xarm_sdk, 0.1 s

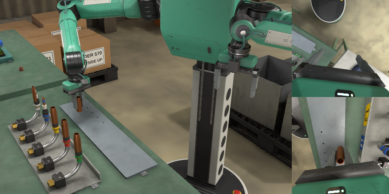R 454 -389 94, 0 0 -100, 96 -27 0, 24. L 425 281 331, 0 0 -100, 0 100 0, 110. Base. Camera 1501 606 884, -75 -47 -47, -52 85 -1
right.set_servo_cartesian([454.2, -388.9, 94.3, -179.9, 0.0, 74.6])
right.set_gripper_position(184)
left.set_servo_cartesian([425.4, 281.0, 331.2, 179.9, -0.1, -179.9])
left.set_gripper_position(850)
base.move(0.0, 0.0, 0.0)

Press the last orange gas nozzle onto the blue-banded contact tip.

right.set_servo_cartesian([478.7, -399.2, 128.4, -179.9, 0.0, 94.1])
right.set_gripper_position(0)
left.set_servo_cartesian([425.7, 281.0, 331.1, 179.9, -0.1, -179.9])
base.move(0.0, 0.1, 0.0)
